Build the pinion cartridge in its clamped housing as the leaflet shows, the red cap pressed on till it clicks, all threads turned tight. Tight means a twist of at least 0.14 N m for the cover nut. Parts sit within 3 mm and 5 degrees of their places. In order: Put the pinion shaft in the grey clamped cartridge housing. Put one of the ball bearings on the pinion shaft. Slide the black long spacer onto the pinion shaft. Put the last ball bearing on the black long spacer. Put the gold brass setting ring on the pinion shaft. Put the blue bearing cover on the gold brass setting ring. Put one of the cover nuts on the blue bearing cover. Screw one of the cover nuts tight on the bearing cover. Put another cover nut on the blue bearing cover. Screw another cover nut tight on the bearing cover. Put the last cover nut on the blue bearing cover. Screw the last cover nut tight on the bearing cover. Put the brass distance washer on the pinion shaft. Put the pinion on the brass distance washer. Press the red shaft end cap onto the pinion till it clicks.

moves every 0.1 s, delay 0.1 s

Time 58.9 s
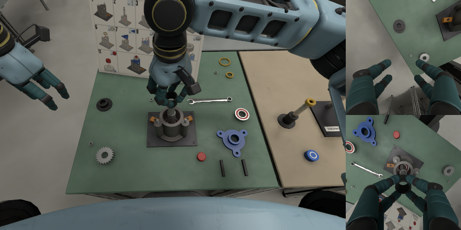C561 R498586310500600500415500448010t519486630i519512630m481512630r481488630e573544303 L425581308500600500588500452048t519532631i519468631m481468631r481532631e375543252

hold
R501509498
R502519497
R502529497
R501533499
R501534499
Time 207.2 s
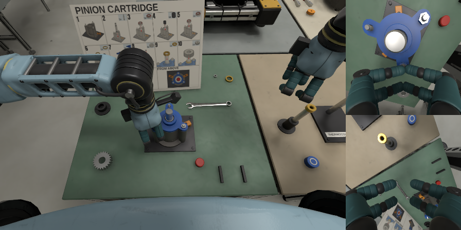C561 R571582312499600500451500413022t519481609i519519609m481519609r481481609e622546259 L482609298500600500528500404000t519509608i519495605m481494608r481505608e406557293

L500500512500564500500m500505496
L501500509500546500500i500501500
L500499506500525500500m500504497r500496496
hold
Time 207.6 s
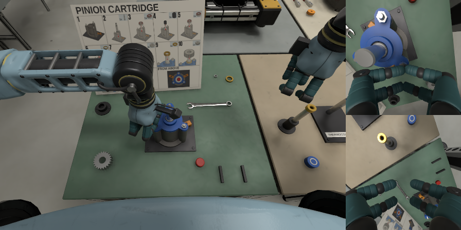C561 R571582312499600500451500413022t519481609i519519609m481519609r481481609e623546259 L483609301500600500459500409000t519509608i519495605m481494608r481505608e407555294

hold
Lm500503496r500497496
hold
L500500500500498500500t500497498m500501498r500498498
L499500499500496500500t500500499i500497501m500496500r500504500
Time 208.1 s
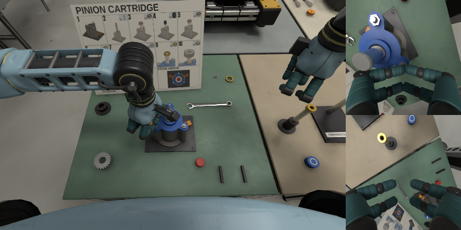C561 R571582312499600500451500413022t519481609i519519609m481519609r481481609e623546259 L483609302500600500452500413000t519509608i519495606m481494606r481506607e407555293

L499500497500483500500t500504500i500492503m500490502r500510502
L498500493500463500500t500505501i500491504m500489503r500511503
L498499489500444500500t500505501i500493503m500492502r500508502
L499499487500433500500t500502501i500495502m500497501r500503501
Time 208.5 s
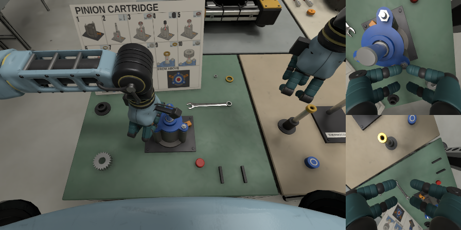C561 R571582312499600500451500413022t519481609i519519609m481519609r481481609e623546258 L482609301500600500466500406005t519512608i519490607m481487608r481513608e406555293

L501499487500429500500
L503500489500428500500i500499500m500501500
L505500490500428500500r500499500
L507500491500428500500m500501500
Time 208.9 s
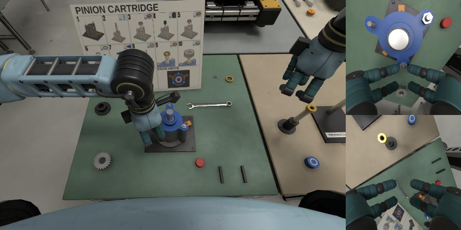C561 R571582312499600500451500413022t519481609i519519609m481519609r481481609e623546259 L483609297500600500551500414012t519514609i519486609m481484609r481516609e406557293

L508500492500428500500m500501500r500499500
L510500494500428500500r500499500
L508500496500440500500m500501500
L505500498500462500500m500501500r500499500
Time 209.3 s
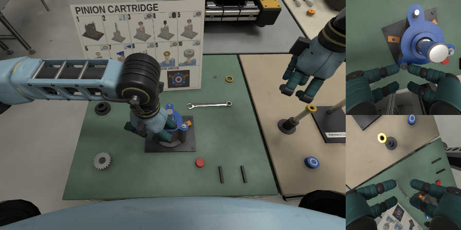C561 R571582312499600500451500413022t519481609i519519609m481519609r481481609e623546259 L485609295500600500595500469012t519514609i519486609m481485609r481515609e409559294

hold
hold
hold
hold
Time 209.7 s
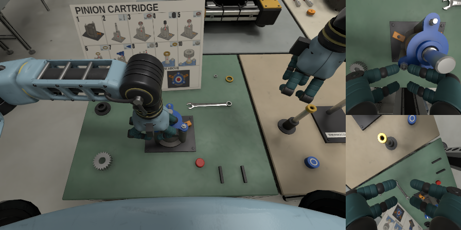C561 R571582312499600500451500413022t519481609i519519609m481519609r481481609e623546259 L487609294500600500600500502012t519514609i519486609m481486609r481514609e411560294

L499499498500502500500t500495500i500505500m500505500r500495500
L499499498500503500500
L499499499500504500500t500495500i500505500r500495500
L499500499500505500500t500501500i500505500m500505500r500495500
L498501499500505499500i500505500m500505500r500495500
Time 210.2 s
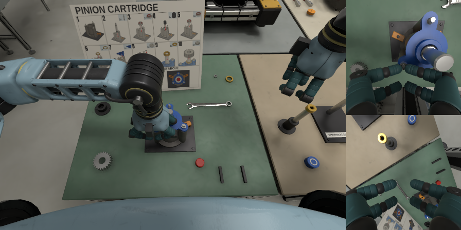C561 R571582312499600500451500413022t519481609i519519609m481519609r481481609e623546259 L487609294500600500600500500004t519510609i519490609m481490609r481510609e411560294

L497501499500508499500i500500499r500495500
L495501500500526499500t500497498i500503497m500502498r500498498
L493501501501546500500t500492494i500510492m500508492r500492492
L491500503501562500500t500488491i500516486m500514486r500486486
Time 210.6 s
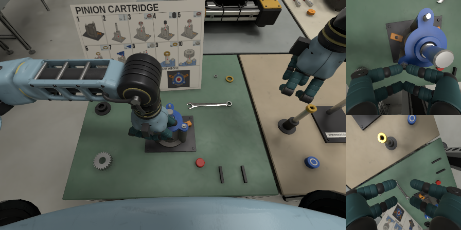C561 R571582312499600500451500413022t519481609i519519609m481519609r481481609e623546259 L486609294500600500598500482004t519511609i519491609m481493609r481506609e410560294

L490500505500568500500t500487490i500518484m500515486r500485485e491490497
L491500506500570500500r500486487
L493500508500570500500
L495500509500570500500m500513488
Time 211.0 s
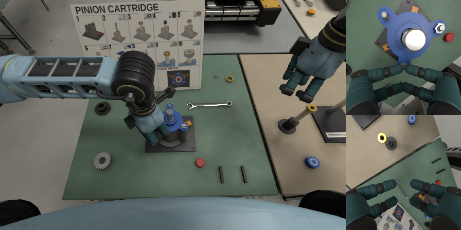C561 R571582312499600500451500413022t519481609i519519609m481519609r481481609e623546259 L483609296500600500559500419003t519510609i519491609m481495606r481505607e407557293

L497500509500570500500
L499500510501571500500
L501500509501567500500
L501500506501549500500
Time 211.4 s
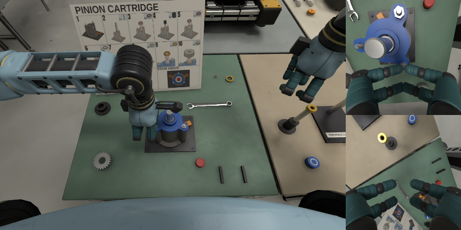C561 R571582312499600500451500413022t519481609i519519609m481519609r481481609e623546258 L482609300500600500483500402003t519510609i519491609m481495606r481505607e406556292

hold
hold
hold
hold
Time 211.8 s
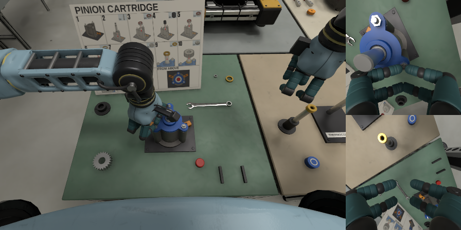C561 R571582312499600500451500413022t519481609i519519609m481519609r481481609e623546258 L483609301500600500452500412003t519510609i519491609m481495606r481505607e406555293

L499500498500500500500
hold
L498500498500499500500t500494495i500510492m500507494r500493494
L498500498500496500500t500500499i500500501m500501500r500501500
L498500496500483500500t500502500i500498500m500498500r500502500
L497500492500462500500t500505500i500495500m500496500r500504500
L497500489500443500500t500504501
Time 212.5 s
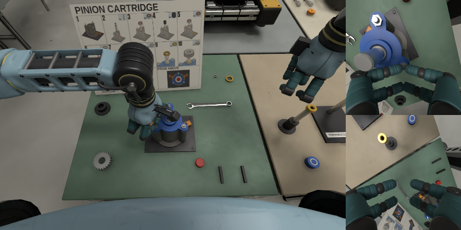C561 R571582312499600500451500413022t519481609i519519609m481519609r481481609e623546258 L483609301500600500456500410004t519510608i519491609m481494607r481507608e406555293

L498500488500433500500t500502500
L501500488500429500500m500497500r500504500
L503499489500429500500m500496501r500504501
L505499490500428500500m500496502e507502503
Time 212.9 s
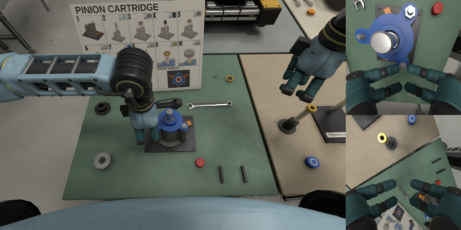C561 R571582312499600500451500413022t519481609i519519609m481519609r481481609e623546259 L482609298500600500523500403012t519514609i519486609m481490607r481510607e406557292

L507500491500428500500
L508500492500428500500r500502501
L510500494500428500500m500499501
L508500496500440500500r500501501
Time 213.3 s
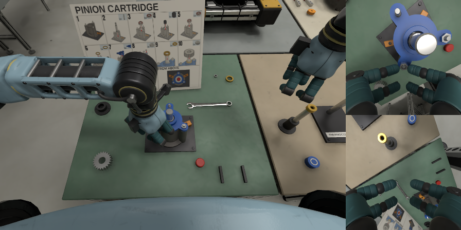C561 R571582312499600500451500413022t519481609i519519609m481519609r481481609e623546259 L485609295500600500587500451012t519514609i519486609m481487608r481513608e408558294

L505500498500462500500
hold
L500499499
hold
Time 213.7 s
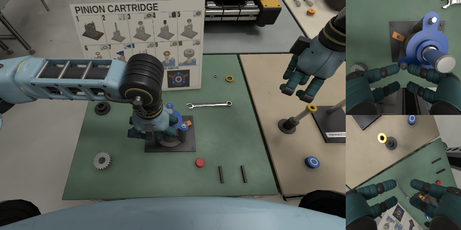C561 R571582312499600500451500413022t519481609i519519609m481519609r481481609e623545259 L487609294500600500600500501012t519514609i519486609m481486609r481514609e411559295

hold
L499500499500502500500t500496500i500505500m500505500r500495500
L499500499500503500500
L499500499500504500500t500496501i500505500m500505500r500495500
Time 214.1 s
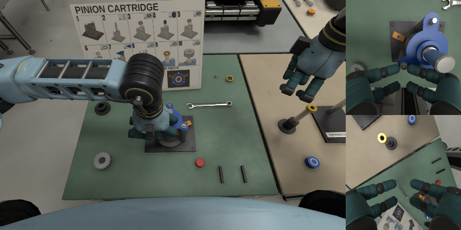C561 R571582312499600500451500413022t519481609i519519609m481519609r481481609e623545259 L487609294500600500600500502011t519513609i519487609m481487609r481513609e411559295

L499500499500505499500t500496500i500505500m500505500r500495500
L498500499500505499500t500495500i500500499m500505500r500495500
L498500499500508500500t500499500i500501500m500501500r500499500
L495501500500526500500t500495496i500508494m500506495r500494495
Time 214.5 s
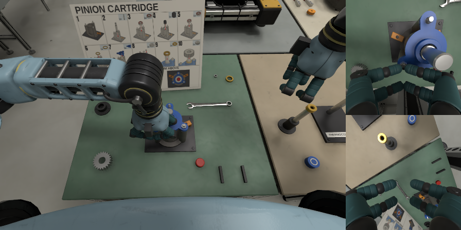C561 R571582312499600500451500413022t519481609i519519609m481519609r481481609e623546259 L487609294500600500600500496003t519509610i519490610m481493609r481507609e410559295

L491501501500546500500t500492492i500515488m500512489r500488489
L489501503500561500500t500489489i500519482m500516484r500484484
L489500505500568500500i500519483m500514486r500486486
L491500507500570500500t500487490m500514487r500486487
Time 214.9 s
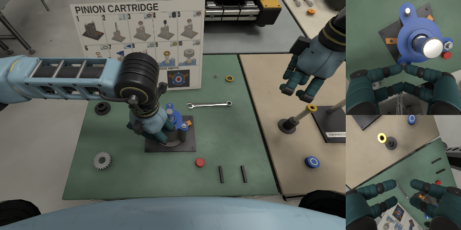C561 R571582312499600500451500413022t519481609i519519609m481519609r481481609e623546259 L485609295500600500586500448003t519509609i519490609m481495607r481505607e409558294

L492500508500570500500t500487489
L495500509500570500500
L497500510500570500500
L499500510500571500500
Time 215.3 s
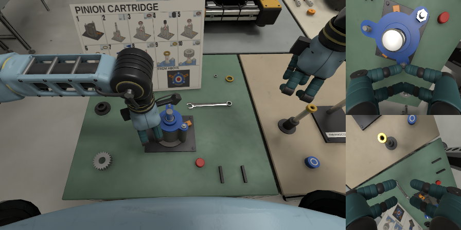C561 R571582312499600500451500413022t519481609i519519609m481519609r481481609e623546259 L482609298500600500523500403003t519509609i519490609m481495607r481505607e406557293

L501500509501567500500
L501500506501548500500
L501500503501527500500
L500500500500510500500
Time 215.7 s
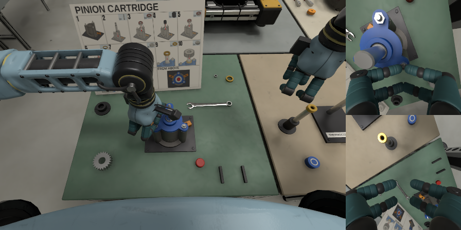C561 R571582312499600500451500413022t519481609i519519609m481519609r481481609e623545258 L483609301500600500456500410003t519509609i519490609m481495607r481505607e407555293

L499500499
hold
hold
L499500498500497500500t500493495i500511492m500508494r500492494
L499500497500492500500t500500499i500499500m500499500r500499500
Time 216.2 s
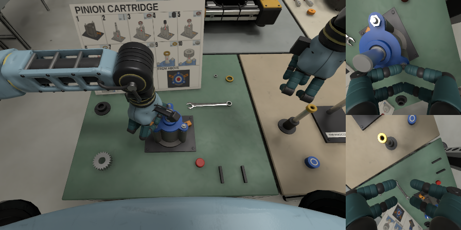C561 R571582312499600500451500413022t519481609i519519609m481519609r481481609e623545258 L483609301500600500452500412003t519509609i519490609m481495607r481505607e407555293

L498500494500473500500t500502500i500498500m500498500r500502500e497498499
L497500491500453500500t500505500i500495500m500496499r500504499
L498500489500437500500m500497499r500504499
L499500488500431500500t500503500m500496500r500504500
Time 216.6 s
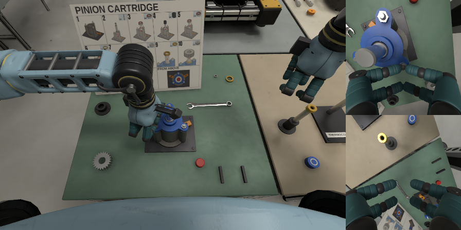C561 R571582312499600500451500413022t519481609i519519609m481519609r481481609e623546258 L482609300500600500474500403007t519511609i519489609m481493607r481507607e406555293

L502500488500429500500i500499500m500496501r500504501
L504500489500428500500m500496502r500504502
L507499490500428500500
L508499491500428500500m500498501
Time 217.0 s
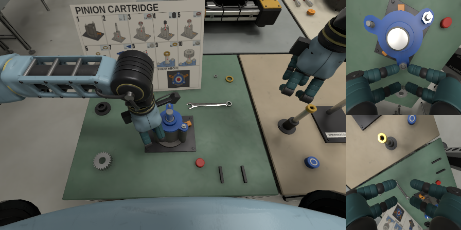C561 R571582312499600500451500413022t519481609i519519609m481519609r481481609e623546259 L483610296500600500551500414012t519514609i519486609m481488608r481512608e407557293

L509499494500428500500
L509500496500432500500
L507500497500451500500
L504500498500473500500
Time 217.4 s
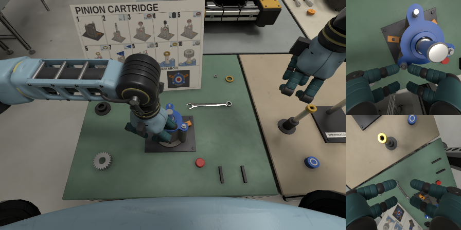C561 R571582312499600500451500413022t519481609i519519609m481519609r481481609e623546259 L486609294500600500598500478012t519514609i519486609m481487609r481513609e410559294

hold
hold
hold
hold
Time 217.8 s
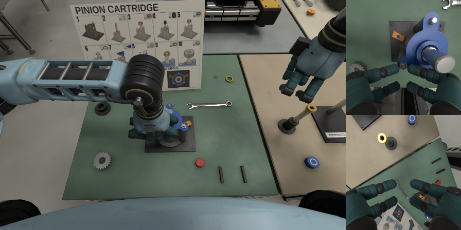C561 R571582312499600500451500413022t519481609i519519609m481519609r481481609e623546259 L487609294500600500600500502012t519514609i519486609m481486609r481513609e411560294

L499500499500502500500t500495500i500505500m500505500r500495500
L498500499500503500500
L498500499500504500500t500495500i500505500
L498499499500505500500t500497500i500505500m500505500r500495500
L498500499500505500500t500501500i500499500m500505500r500495500
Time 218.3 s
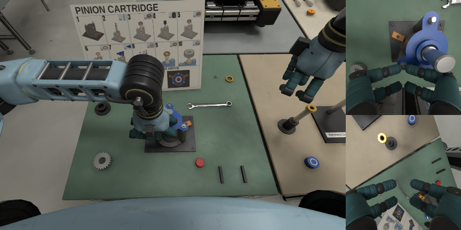C561 R571582312499600500451500413022t519481609i519519609m481519609r481481609e623546259 L487609294500600500600500499004t519510609i519490609m481491609r481509609e411560294

L498500499500508500500t500500499i500501499m500503500r500498500
L495501500500526500500t500495496i500507494m500505495r500495495
L492500501500546499500t500490493i500514489m500512489r500488489
L490500503500561499500t500487490i500519484m500516484r500484484
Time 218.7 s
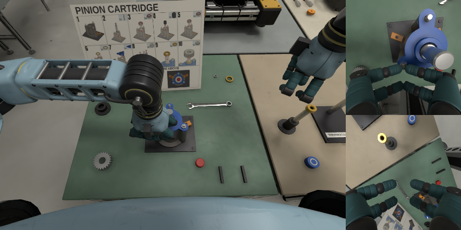C561 R571582312499600500451500413022t519481609i519519609m481519609r481481609e623546259 L486609294500600500599500488004t519510609i519490609m481494609r481507609e410560294

L490500505500568500500m500515486r500485486
L491500507501570500500m500514487
L493500508501570500500r500486487
L495500509500570500500
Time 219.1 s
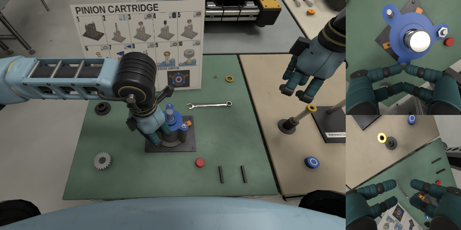C561 R571582312499600500451500413022t519481609i519519609m481519609r481481609e623546259 L483609296500600500566500425003t519510609i519490609m481495607r481505607e407558293

L497500510500570500500
L499500510500571500500e500493501
L501500509500567500500e501493502
L501500506501548500500
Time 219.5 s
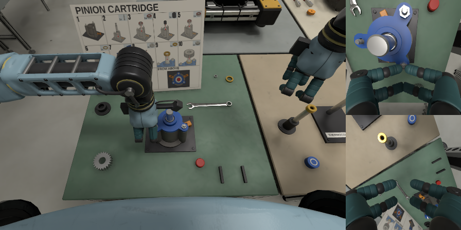C561 R571582312499600500451500413022t519481609i519519609m481519609r481481609e623546258 L482609299500600500493500400003t519510609i519491609m481495607r481505607e406556292

L501500502500527500500
L500500500
hold
hold
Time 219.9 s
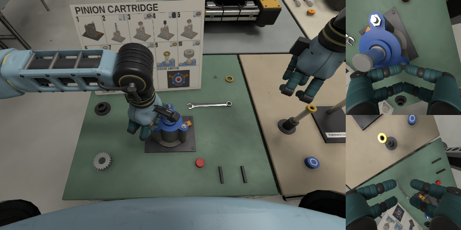C561 R571582312499600500451500413022t519481609i519519609m481519609r481481609e623546258 L483609301500600500452500412003t519510609i519490609m481495607r481505607e406555293

hold
L499500498501497500500t500493495i500510492m500507494r500492494
L499500497501492500500t500499500i500499500m500499500r500499500
L498500494500473500500t500502500i500498500m500498500r500502500
L497500491500453500500t500505500i500496500m500496500r500504500
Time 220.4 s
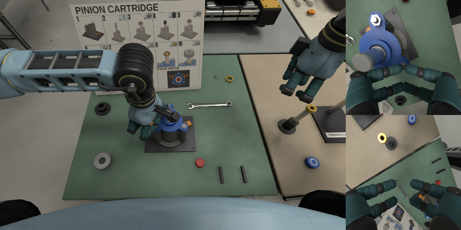C561 R571582312499600500451500413022t519481609i519519609m481519609r481481609e623546258 L483609301500600500454500411003t519509609i519490609m481494607r481505607e406555293

L498500489500437500500i500496500r500504499
L499500488500430500500t500503500
L502500488500428500500i500499500m500496500r500504500
L504500489500428500500m500496501r500504501
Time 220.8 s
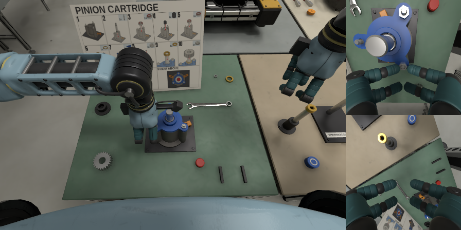C561 R571582312499600500451500413022t519481609i519519609m481519609r481481609e623546259 L482610299500600500503500400011t519514609i519487609m481491607r481509607e406556292

L507500490500428500500r500504502
L508499491500428500500m500498501e508504504
L509499494500428500500e510502505
L509499495500432500500m500499501
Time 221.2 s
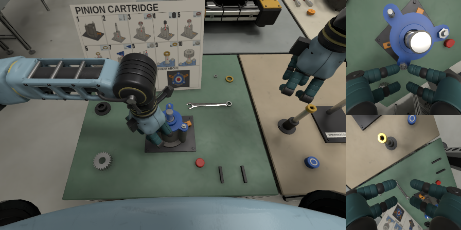C561 R571582312499600500451500413022t519481609i519519609m481519609r481481609e623546259 L484610295500600500575500434012t519514609i519486609m481487608r481513608e408558293

L507500497500451500500
hold
hold
hold
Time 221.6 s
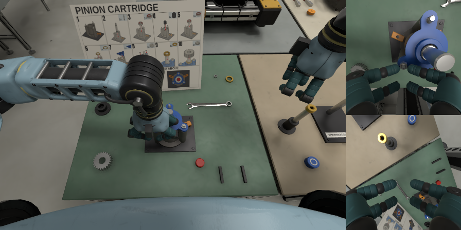C561 R571582312499600500451500413022t519481609i519519609m481519609r481481609e623546259 L487610294500600500600500500012t519514609i519486609m481486609r481514609e411559295

hold
hold
L499500499500501500500t500495500i500505500m500505500r500495500
L498500499500503500500
L498500499500504500500t500495500i500505500m500505500r500495500
